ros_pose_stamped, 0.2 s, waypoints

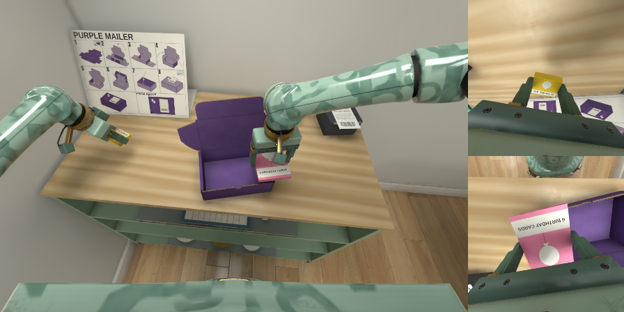R 446 -103 919, 1 0 -100, -14 99 0, 90. L 548 376 902, 32 -19 -93, 51 86 0, 48. Base. Head 0 55. Camera 126 0 1401, 57 0 -82, 0 -100 0
right_pose: {position: {x: 0.4465, y: -0.1029, z: 0.9188}, orientation: {x: -0.069, y: 0.998, z: -0.002, w: 0.002}}
right_gripper: {position: 0.0905}
left_pose: {position: {x: 0.5483, y: 0.3763, z: 0.9017}, orientation: {x: 0.257, y: 0.948, z: -0.051, w: 0.180}}
left_gripper: {position: 0.0482}
base: {forward: 0.0000, left: 0.0000, turn_left: 0.000}
head: {pan: 0.002, tilt: 0.961}

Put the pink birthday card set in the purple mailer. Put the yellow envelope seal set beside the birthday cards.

right_pose: {position: {x: 0.4419, y: -0.0508, z: 0.9223}, orientation: {x: -0.070, y: 0.998, z: 0.000, w: 0.003}}
right_gripper: {position: 0.0846}
left_pose: {position: {x: 0.5482, y: 0.3762, z: 0.9018}, orientation: {x: 0.257, y: 0.948, z: -0.052, w: 0.181}}
left_gripper: {position: 0.0426}
